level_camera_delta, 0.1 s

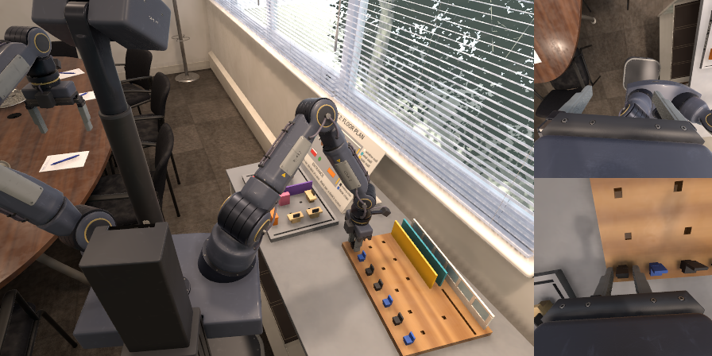R 291 918 786, 0 100 0, 23 0 -97, 34. L -558 444 804, 0 100 0, 100 0 8, 110. Base. Camera 958, -1 62 79, 100 2 0

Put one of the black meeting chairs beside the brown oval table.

R501502500500500500500 L500500500
